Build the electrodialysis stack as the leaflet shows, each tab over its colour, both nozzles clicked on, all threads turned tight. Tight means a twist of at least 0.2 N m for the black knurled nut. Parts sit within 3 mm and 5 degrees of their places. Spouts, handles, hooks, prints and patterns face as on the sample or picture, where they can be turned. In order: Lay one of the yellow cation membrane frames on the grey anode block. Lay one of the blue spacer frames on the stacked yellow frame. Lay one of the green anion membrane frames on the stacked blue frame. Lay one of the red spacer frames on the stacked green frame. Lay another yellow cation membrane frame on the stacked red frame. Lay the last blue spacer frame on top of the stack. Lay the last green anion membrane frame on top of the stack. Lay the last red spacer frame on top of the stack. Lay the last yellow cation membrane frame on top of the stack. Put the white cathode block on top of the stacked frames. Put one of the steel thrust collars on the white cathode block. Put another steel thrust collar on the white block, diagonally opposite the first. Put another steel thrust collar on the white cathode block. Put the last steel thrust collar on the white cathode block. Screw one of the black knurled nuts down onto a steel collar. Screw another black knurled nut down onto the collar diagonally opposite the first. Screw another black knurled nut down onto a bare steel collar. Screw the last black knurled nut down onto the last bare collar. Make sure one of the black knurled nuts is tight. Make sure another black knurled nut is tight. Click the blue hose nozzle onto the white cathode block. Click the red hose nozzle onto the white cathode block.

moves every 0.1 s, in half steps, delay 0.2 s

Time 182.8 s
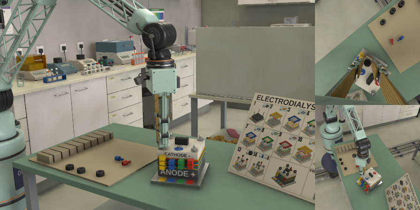C513 R504600547500600500475500597035e412461597

R500500500500418500500
R500500500500420500500
R500500500500420500500
R500500500500418500500
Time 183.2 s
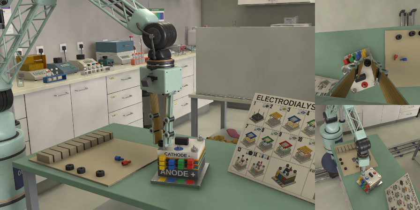C513 R504600547500600500425500567034e412461597

R500500500500418500500
R500500500500420500500
R500500500500420500500
R500500500500420500500
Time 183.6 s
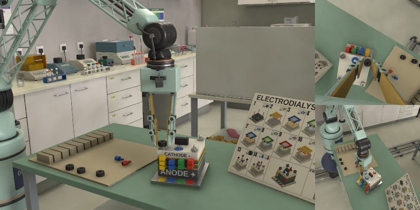C513 R504600547500600500401500514035e412461597

R500500500500418500500
R500500500500418500500
R500500500500420500500
R500500500500420500500
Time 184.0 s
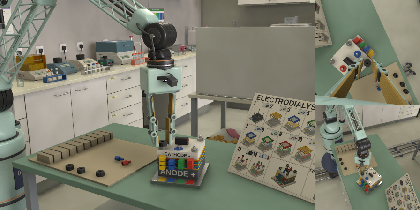C513 R504600547500600500409500458035e412461597

R500500500500420500500
R500500500500418500500
R500500500500418500500
R500500500500420500500
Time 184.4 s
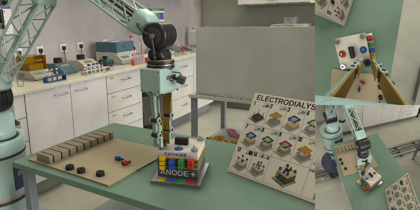C513 R504600547500600500448500415034e412461597

R500500500500420500500
R500500500500418500500
R500500500500420500500
R498500501500420500500
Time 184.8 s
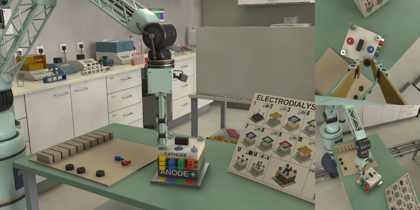C513 R504600547500600500504500400035e412461597

R500500500500420500500
R500500500500418500500
R500500500500418500500
R500500500500420500500
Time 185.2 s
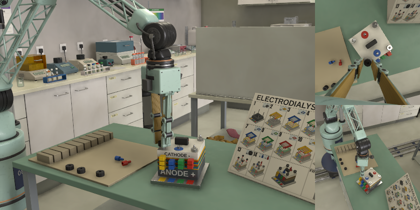C513 R504600547500600500558500418035e412461597

R500500500500420500500
R500500500500420500500
R500500500500420500500
R500500500500418500500
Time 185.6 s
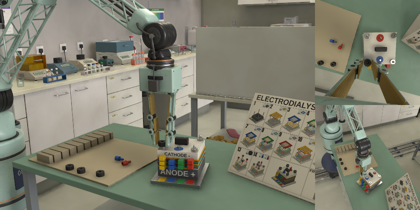C513 R504600547500600500593500464034e412461597

R500502500500418500500
R500500500500420500500
R500500500500420500500
R500500500500420500500
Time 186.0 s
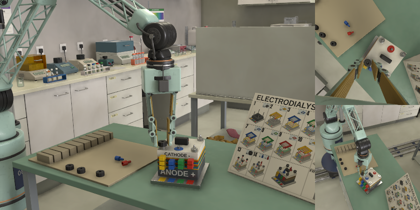C513 R504600547500600500598500522035e412461597

R500500500500424500500
R500500500500452500500
R500500500500482500500
hold
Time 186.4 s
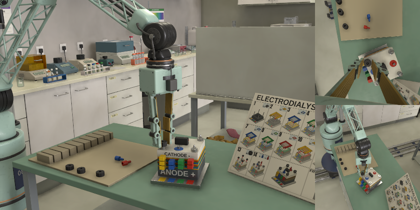C513 R504600547500600500570500571035e412461597

hold
R500500500500506500489
R500500500500514500500
R500500500500540500500
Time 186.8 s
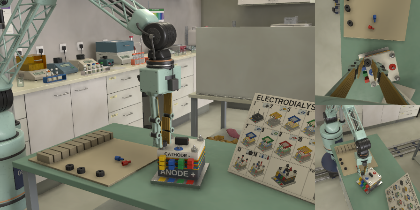C513 R504600547500600500564500577034e412461597

R500500500500566500500
R500500500500578500500
R500500500500580500500
R500500500500582500494
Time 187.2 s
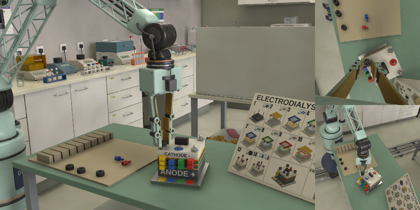C513 R504600547500600500582500557028e412461597

R500500500500582500500
R500500500500582500500
R500500500500580500500
R500500500500580500500
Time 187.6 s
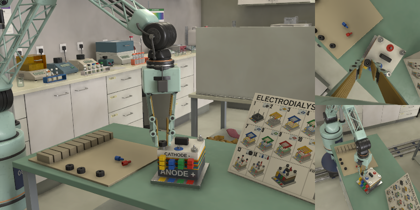C513 R504600547500600500600500502028e412461597

R500500500500580500500
R499500498500582500500
R497500499500582500500
R498500501500582500500
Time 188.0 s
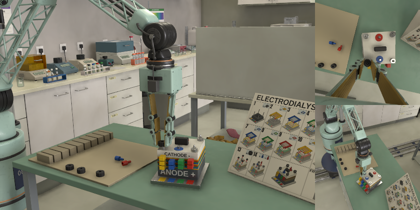C513 R504600547500600500585500447028e412461597

R498500501500580500500
R498500501500580500500
R498500501500582500500
R498500501500582500500
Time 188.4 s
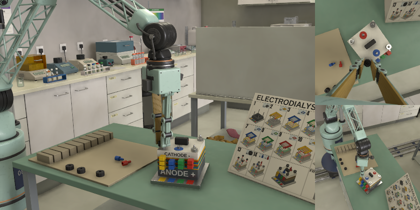C513 R504600547500600500541500409028e412461597

R498500501500580500500
R498500501500580500500
R498500501500582500500
R498500501500580500500
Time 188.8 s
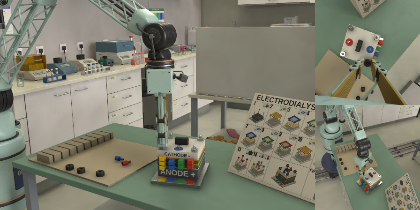C513 R504600547500600500484500401028e412461597

R498500501500580500500
R498500501500580500500
R498500501501582502500
R498500501501582502500
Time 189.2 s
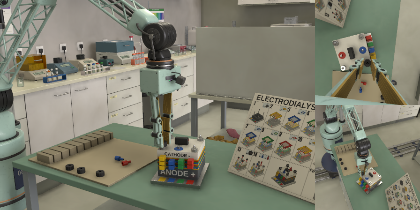C513 R504600547500600500432500427028e412461597

R498500501500580500500
R498500501500580500500
R499500503501580502500
R499500503501582502500
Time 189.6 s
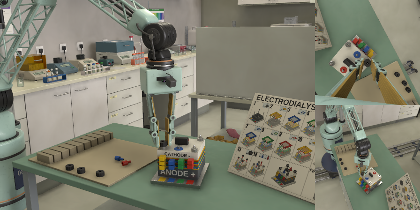C513 R504600547500600500403500476028e412461597

R499500503500582500500
R498500501500582500500
R500500500501580502500
R500500500500580500500
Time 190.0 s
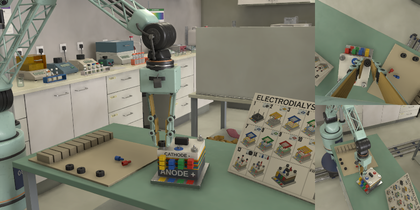C513 R504600547500600500406500534028e412461597

R501500502500580500500
R501500502500582500500
R500500500500580500500
R500500500502580499500
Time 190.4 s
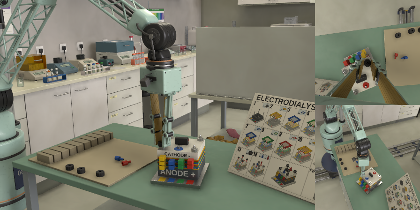C513 R504600547500600500440500580028e412461597

R500500500500580500500
R500500500500582500500
R500500500500576500500
R500500500500548500500
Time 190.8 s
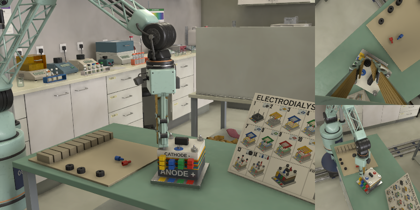C513 R504600547500600500494500600028e412461597

R500500500500518500500
hold
hold
R500500500500494500510
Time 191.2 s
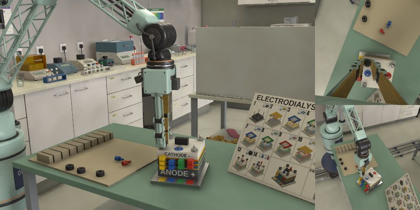C513 R504600547500600500530500595028e412461597

R500500500500484500507
R500500500500460500500
R500500500500434500500
R500498500500420500500
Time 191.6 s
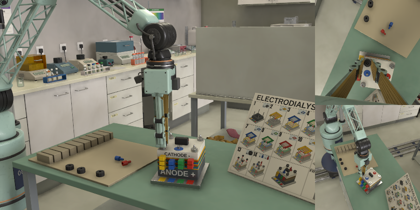C513 R504600547500600500523500597034e412461597

R500498500500418500500
R500500500500420500500
R500502500500420500500
R500500500500420500500
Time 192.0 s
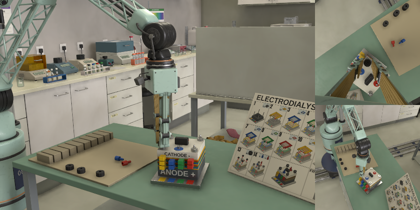C513 R504600547500600500467500595035e412461597

R500500500500418500500
R500500500500418500500
R500500500501420502500
R500500500501420502500
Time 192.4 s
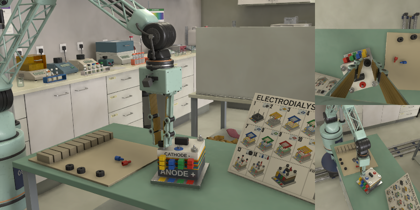C513 R504600547500600500420500561035e412461597

R500500500500420500500
R500500500500418500500
R500498500500418500500
R500500500500420500500
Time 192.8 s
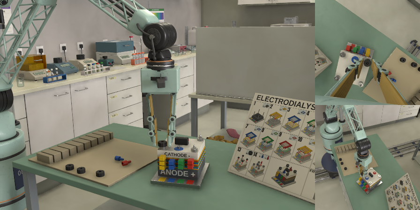C513 R504600547500600500400500507035e412461597

R500500500500420500500
R500500500500418500500
R500502500500418500500
R500500500500420500500
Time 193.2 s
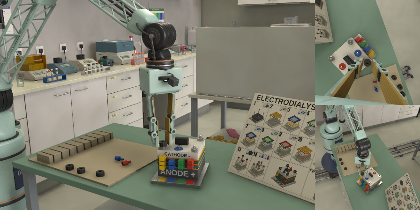C513 R504600547500600500413500451035e412461597

R500500500500420500500
R500500500500420500500
R500500500500418500500
R500500500500418500500
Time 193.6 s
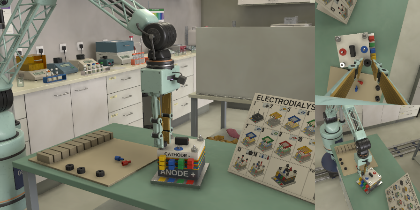C513 R504600547500600500454500411035e412461597

R500500500500420500500
R500500500500420500500
R500500500500420500500
R500500500500420500500
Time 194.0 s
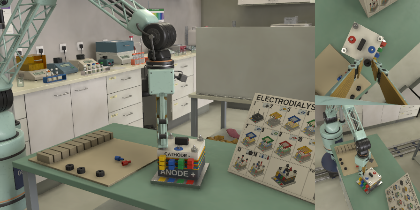C513 R504600547500600500511500401035e412461597

R500500500500418500500
R500500500500418500500
R500500500500420500500
R500500500500420500500
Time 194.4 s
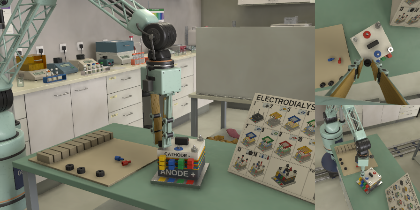C513 R504600547500600500565500424035e412461597

R500500500500420500500
R500500500500420500500
R500500500500418500500
R500500500500418500500
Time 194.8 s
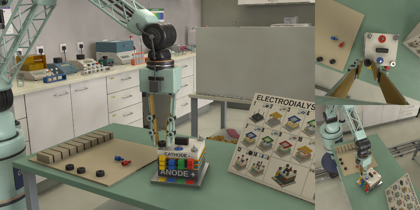C513 R504600547500600500596500471035e412461597

R500500500500420500500
R500500500500420500500
R500500500500418500500
R500500500500418500500
